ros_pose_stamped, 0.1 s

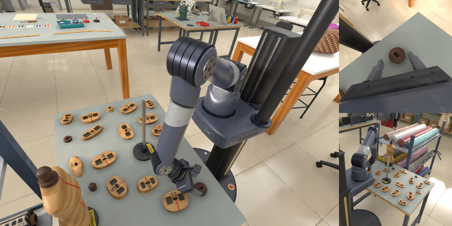R 293 220 791, -62 24 -74, 36 93 0, 70. Base. Camera 595 447 1448, -39 -65 -65, -89 45 9
pose: {position: {x: 0.2926, y: 0.2200, z: 0.7906}, orientation: {x: -0.172, y: -0.917, z: -0.066, w: 0.353}}
gripper: {position: 0.0700}
base: {forward: 0.0000, left: 0.0000, turn_left: 0.000}

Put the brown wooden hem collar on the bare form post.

pose: {position: {x: 0.2842, y: 0.2252, z: 0.7771}, orientation: {x: -0.189, y: -0.916, z: -0.070, w: 0.348}}
base: {forward: 0.0001, left: -0.0002, turn_left: 0.000}
